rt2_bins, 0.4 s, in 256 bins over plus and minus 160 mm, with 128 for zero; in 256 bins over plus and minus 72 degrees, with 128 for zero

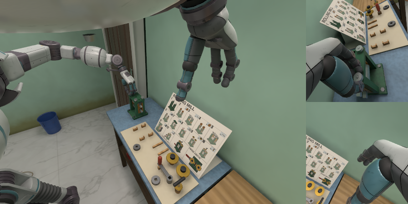R 579 -381 566, 0 0 -100, 100 0 0, 119, tips 21 -14 152, 30 130 154, 6 130 155. L 674 322 185, 0 -1 -100, -32 95 -1, 21, tips 21 -37 153, 34 -78 155, 9 -78 155. Camera 311 -566 721, 46 70 -56, 83 -55 -1

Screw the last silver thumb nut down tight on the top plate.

0 128 128 128 128 128 128 0 128 128 128 128 128 128 128 128 128 128 128 127 128 128 92 251 129 117 124 127 134 126 127 133 125
